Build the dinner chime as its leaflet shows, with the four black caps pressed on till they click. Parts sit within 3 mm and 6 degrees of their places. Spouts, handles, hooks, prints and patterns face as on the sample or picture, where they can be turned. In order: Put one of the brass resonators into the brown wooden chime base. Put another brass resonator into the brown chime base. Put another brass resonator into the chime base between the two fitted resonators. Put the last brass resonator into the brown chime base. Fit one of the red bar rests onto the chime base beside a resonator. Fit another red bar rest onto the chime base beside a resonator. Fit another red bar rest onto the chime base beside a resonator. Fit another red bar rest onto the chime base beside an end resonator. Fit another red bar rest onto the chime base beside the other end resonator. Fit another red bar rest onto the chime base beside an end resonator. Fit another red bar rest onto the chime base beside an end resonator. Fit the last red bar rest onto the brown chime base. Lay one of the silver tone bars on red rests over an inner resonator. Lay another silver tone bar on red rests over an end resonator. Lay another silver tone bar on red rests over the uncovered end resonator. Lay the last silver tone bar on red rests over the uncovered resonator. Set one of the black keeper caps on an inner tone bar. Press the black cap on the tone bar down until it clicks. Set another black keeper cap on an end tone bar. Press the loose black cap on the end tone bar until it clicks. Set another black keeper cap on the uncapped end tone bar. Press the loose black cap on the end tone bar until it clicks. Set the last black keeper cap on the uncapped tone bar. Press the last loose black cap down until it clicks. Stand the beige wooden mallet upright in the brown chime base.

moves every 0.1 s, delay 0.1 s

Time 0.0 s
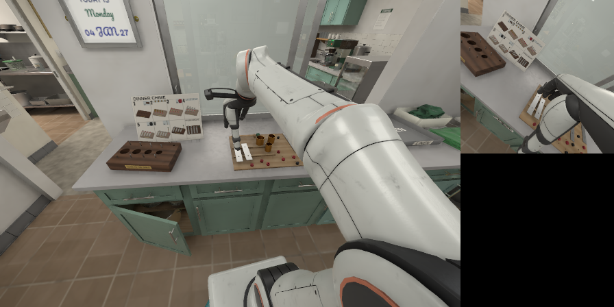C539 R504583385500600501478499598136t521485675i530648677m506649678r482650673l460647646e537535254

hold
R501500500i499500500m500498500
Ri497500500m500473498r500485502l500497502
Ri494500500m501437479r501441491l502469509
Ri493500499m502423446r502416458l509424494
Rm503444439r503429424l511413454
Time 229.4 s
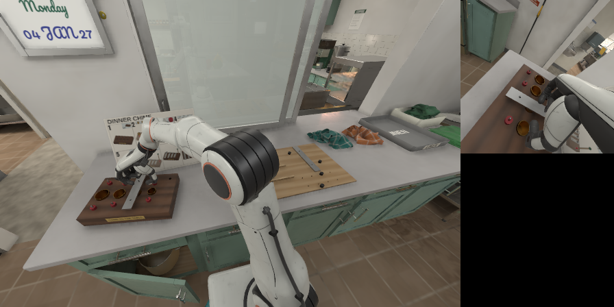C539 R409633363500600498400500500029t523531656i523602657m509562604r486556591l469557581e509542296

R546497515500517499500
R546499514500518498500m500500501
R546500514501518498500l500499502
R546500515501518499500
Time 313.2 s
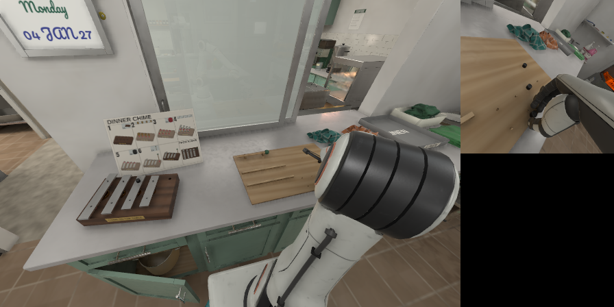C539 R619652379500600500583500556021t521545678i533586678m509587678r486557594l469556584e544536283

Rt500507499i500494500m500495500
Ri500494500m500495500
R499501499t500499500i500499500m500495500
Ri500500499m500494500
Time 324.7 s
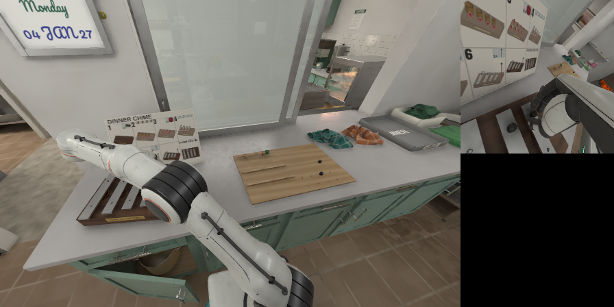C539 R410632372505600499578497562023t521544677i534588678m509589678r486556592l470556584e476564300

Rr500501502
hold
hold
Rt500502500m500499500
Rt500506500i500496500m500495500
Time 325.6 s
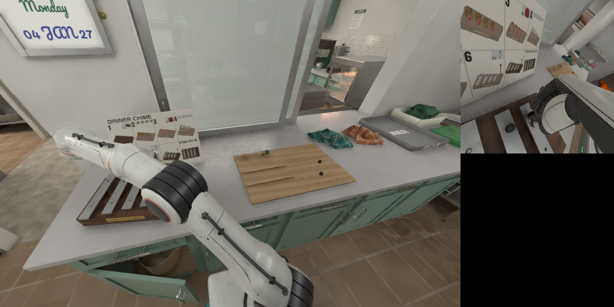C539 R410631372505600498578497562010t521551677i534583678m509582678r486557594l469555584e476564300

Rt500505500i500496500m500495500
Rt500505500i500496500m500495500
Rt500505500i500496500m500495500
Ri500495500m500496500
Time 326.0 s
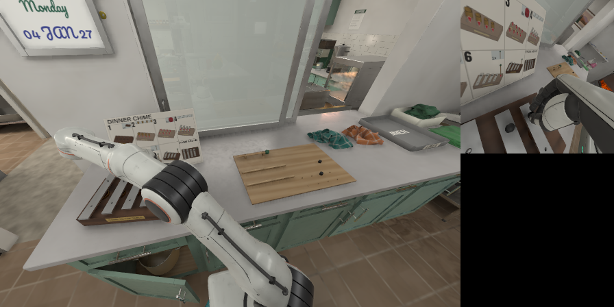C539 R410631372505600498578497562000t522557677i534578678m509576678r486557594l469555584e476564300

Rt500500499i500495500
R501499499t500505498i499499499m500497498
Rt500507498i499500499m500497498r500500498l501501499
R501502499t500507498i499500499m500497498r500500497l501501498
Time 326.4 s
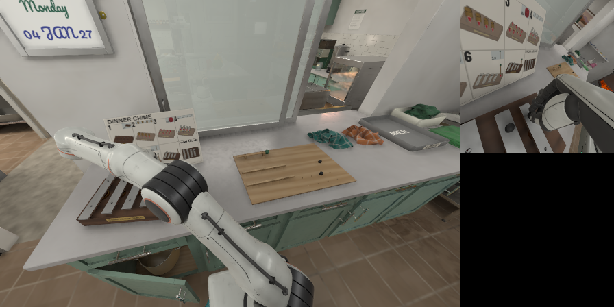C539 R410631372505600498578497562000t522560676i533576677m509574678r486557593l469555584e475564300

R502506499r500501497l501501497
R503510499t500506498m500497499r500501497
R503514499t500507498i500498499l500500498
R503517499t500505499i500499500m500498499
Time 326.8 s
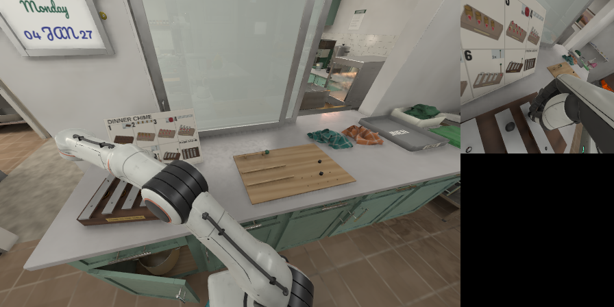C539 R410632372504600499578497562000t522561676i533576677m509574678r486558590l470556581e476563300

R504520499
R504521499
hold
hold
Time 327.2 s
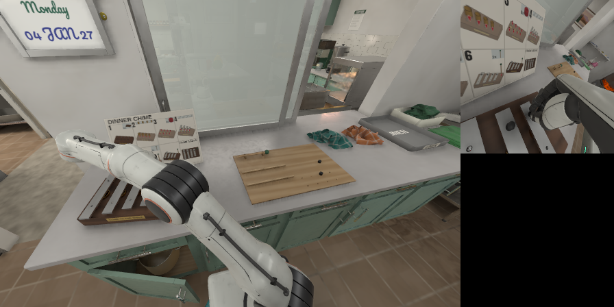C539 R410633372504600500578497563000t522561676i534576677m509574677r486558589l470556581e476563300

R502508501t500502499i500500499m500499499l501500500
R501495502t500492501i500508501m500508501r500500502l501500502
R502487502t500478501i500515501m500520501r500500503l500500502
R503481502t500476502i499519501m500526502l500500503
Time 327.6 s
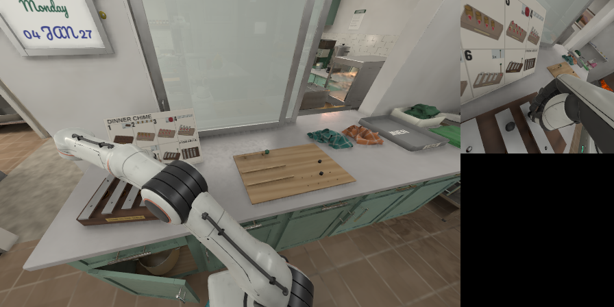C539 R410630371505600498578497562008t522553676i534583678m509582678r486558591l470556582e476564299

R511478502t500479500i500517500m500519500r499500503
R522477504r500499502l500499502
R536479507500498500500m500502499
R545484509499496500500
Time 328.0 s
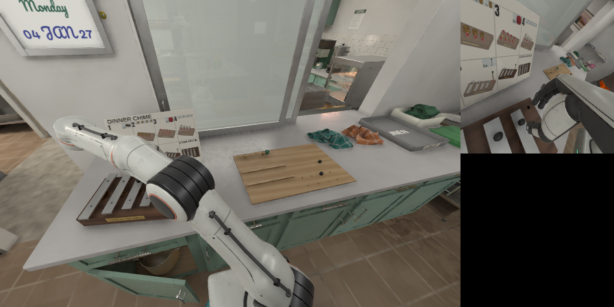C539 R419621374505600499577497563046t522533676i534600678m509601678r486557594l469555585e483557298

R550487510500494501500
R551488510500493501500
R551488509500493500500
R551488510500492499500
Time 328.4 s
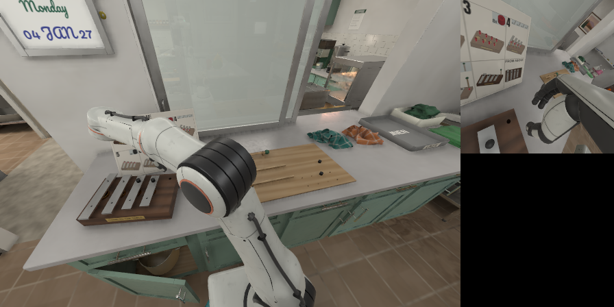C539 R441617379504600498570499571047t521532676i534600678m509601678r486557594l469555585e502544292

R551489511501492500500
R551491511501493500500
R552492511500493500500
R551493511500492500500
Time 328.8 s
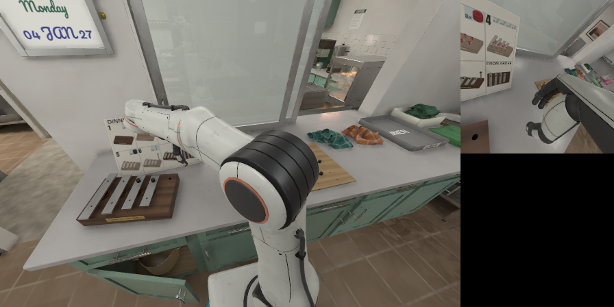C539 R463613384503600498561499579047t521532676i534600678m509601678r486557594l469555585e518537284

R552494511501492500500
R551495510501493500500
R552496511501493500500
R552497511501493500500
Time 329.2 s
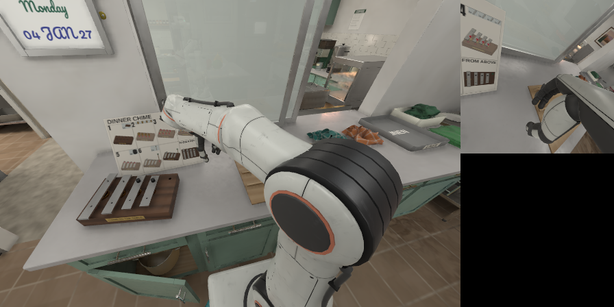C539 R485611389503600499551500586047t521532676i534600678m509601678r486557594l469555585e530535275

R552498511501493499500
R551498511501492499500
R551499512501492500500
R552499512501493500500
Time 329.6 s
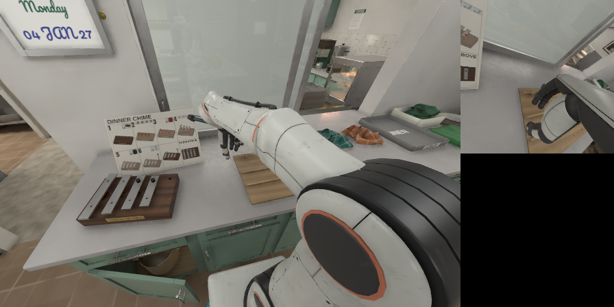C539 R508611394503600499540500592047t521532676i534600678m509601678r486557594l469555585e534534267

R552499511501493500500
R552498511501493500500
R552499512501493500500
R551499512501493500500
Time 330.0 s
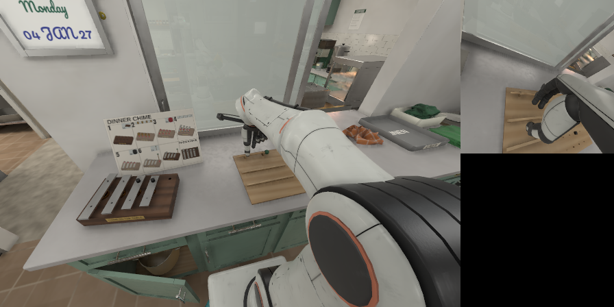C539 R530611399502600499529500596047t521532676i534600678m509601678r486557594l469555585e534534265

R551499512501493500500
R552499512501492500500
R552500511501492499500
R552500511501493499500
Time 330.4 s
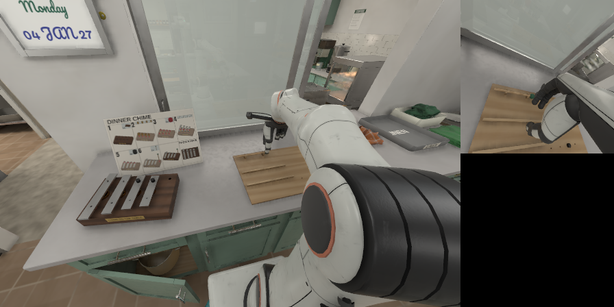C539 R553611405501600499516500599047t521532676i534600678m509601678r486557594l469555585e534534271

R551502511501493500500
R550505511501493500500
R551508511501493500500
R549511510501493500500
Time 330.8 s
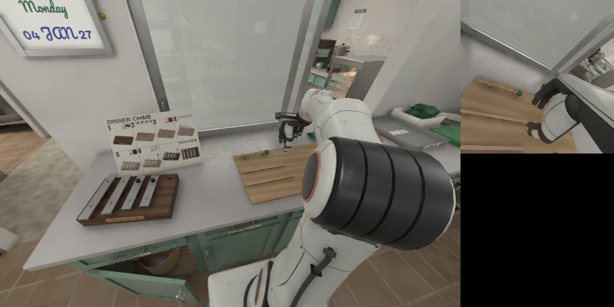C539 R575613410500600500505500600047t521532676i534600678m509601678r486557594l469555585e539536283

R548514510500492500500
R548516510500492499500
R546518510501493499500
R546520509501493500500
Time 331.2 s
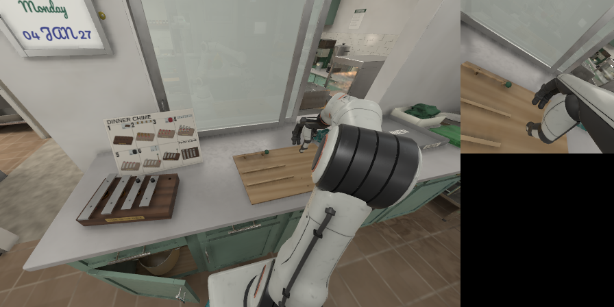C539 R596620415501600499493501600047t521532676i534600678m509601678r486557594l469555585e550540296

R546522509501493500500
R544523509501493500500
R543524509501493500500
R543525509501493500500
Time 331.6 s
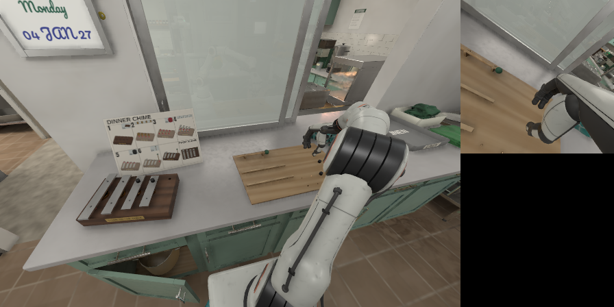C539 R616631420500600500481500598047t521532676i534600678m509601678r486557594l469555585e565550309

R543525508501495500500
R540525508501497500500
R530523506
R521520504
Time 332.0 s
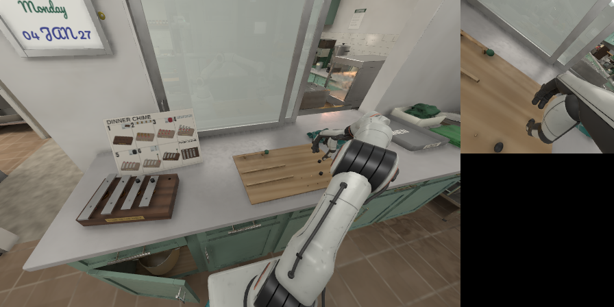C539 R633642424499600499475500597047t521532676i534600678m509601678r486557594l469555585e578565318

R511512502
R503506500
R499501499
hold
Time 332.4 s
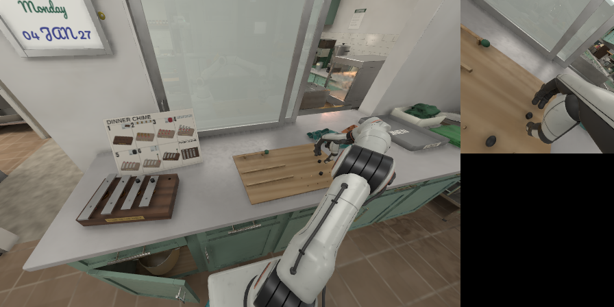C539 R637647424499600500476500597047t521532676i534600678m509601678r486557594l469555585e581568319

R499498499500500499500
hold
hold
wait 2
R498499499
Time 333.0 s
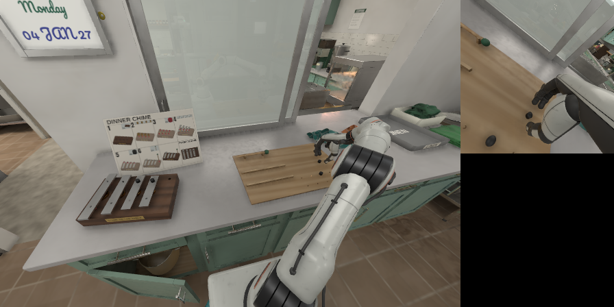C539 R637646424500600500476500597047t521532676i534600678m509601678r486557594l469555585e580567319

R496499499
hold
hold
hold
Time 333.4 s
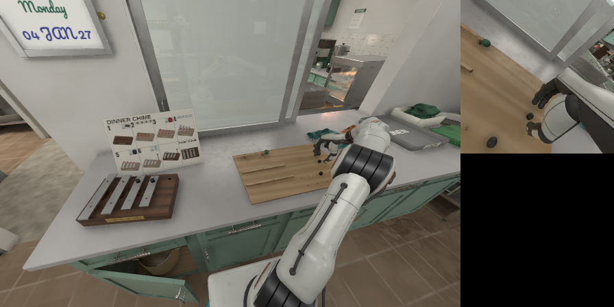C539 R636647424500600500476500597047t521532676i534600678m509601678r486557594l469555585e580567319

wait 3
R499503499t500506500i500495500m500495500
R499507499
R499510499i500495500m500495500
R499510499t500504500i500495500m500495500
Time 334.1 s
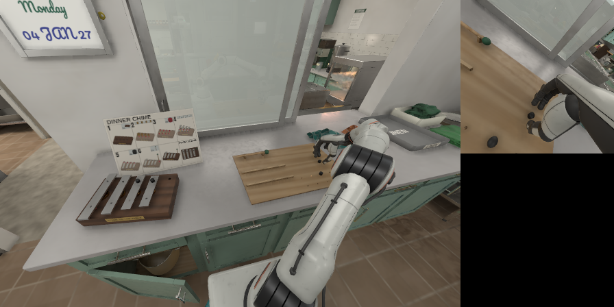C539 R636650424500600500476500597037t522538676i534596678m509596678r486557594l469555585e580567319

R499508499t500503500i500495500m500495500
R499505499t500503500i500495500m500495500
Rt500504500i500495500m500495500
Ri500495500m500495500
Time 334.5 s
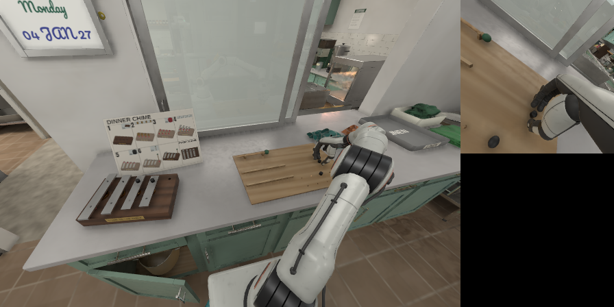C539 R636652425500600500476500597028t522541677i534589678m509590678r486557594l469555585e581568320

Rt500504500i500494500m500495500
Rt500505500i500494500m500495500
Rt500505500i500494500m500495500
Rt500506500i500494500m500495500
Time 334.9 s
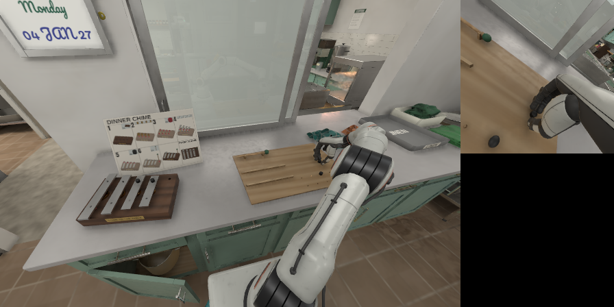C539 R636652425500600500476500597017t522544677i534582678m509583678r486557594l469555585e581568320

Rt500506500i500494500m500495500
Rt499506500i500494500m500495500
Rt500502499i500498499m500495500
Rm500494500
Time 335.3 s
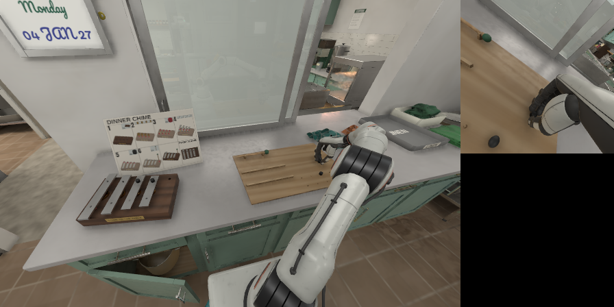C539 R636652425500600500476500597010t522547678i534577679m509578678r486557594l469555585e581568320

Rt500509498i499496499m500498499r500500499l501500499
Rt501515496i498493498m500497497r500500496l501501497
Rt501520495i498491498m499496497l501501496
Rt501518495m499494497r500500496l501501496
